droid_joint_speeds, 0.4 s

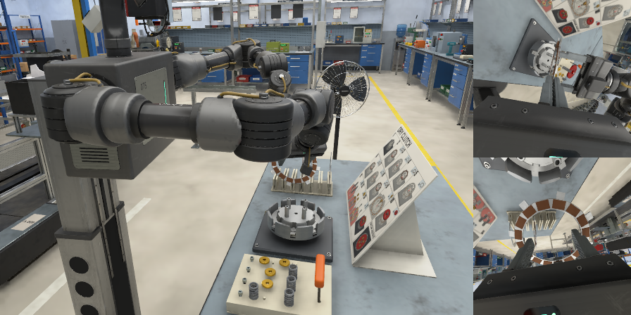R joints 89 12 -92 86 -48 23 65, 508 93 199, -22 68 -70, -96 -30 1, 74. L joints 103 53 -104 124 -38 5 1, 493 146 242, 20 -68 -71, 21 -68 71, 3. Torso joints 817. Base. Camera 493 -869 575, -15 92 -36, 99 15 -2

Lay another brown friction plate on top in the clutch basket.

[0.00, 0.00, 0.00, 0.00, 0.00, 0.00, 0.00, 0.16, 0.01, 0.00, -0.01, 0.01, 0.01, -0.02, -0.01, 0.85, 0.000, 0.000, 0.000, 0.000]
